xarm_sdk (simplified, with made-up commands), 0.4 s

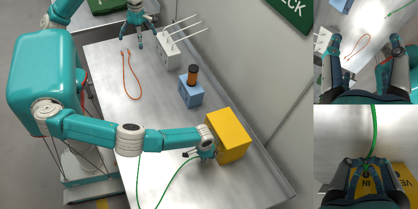R 633 -413 56, 23 3 -97, 59 79 16, 15, tips 0 -13 123, 13 0 123, 0 16 123, -15 0 123. L 419 16 425, 0 0 -100, 0 -100 0, 126, tips 0 73 123, 73 0 123, 0 -73 123, -73 0 123. Base. Camera 327 -851 1107, 11 58 -80, 98 -20 -1
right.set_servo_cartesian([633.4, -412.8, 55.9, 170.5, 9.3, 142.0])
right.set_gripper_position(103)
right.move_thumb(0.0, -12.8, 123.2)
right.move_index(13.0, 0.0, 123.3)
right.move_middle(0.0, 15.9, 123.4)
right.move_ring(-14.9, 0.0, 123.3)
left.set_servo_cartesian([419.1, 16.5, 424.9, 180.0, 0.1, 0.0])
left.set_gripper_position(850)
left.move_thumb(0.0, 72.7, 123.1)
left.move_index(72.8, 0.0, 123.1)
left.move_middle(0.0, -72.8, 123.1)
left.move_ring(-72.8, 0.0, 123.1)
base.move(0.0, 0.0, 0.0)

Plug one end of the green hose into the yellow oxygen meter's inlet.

right.set_servo_cartesian([641.1, -411.9, 56.0, 170.5, 9.3, 141.9])
right.set_gripper_position(3)
right.move_thumb(0.0, -6.4, 120.1)
right.move_index(3.7, 0.0, 119.1)
right.move_middle(0.0, 5.8, 119.3)
right.move_ring(-4.9, 0.0, 119.2)
left.set_servo_cartesian([419.2, 16.5, 424.8, 180.0, 0.0, 0.0])
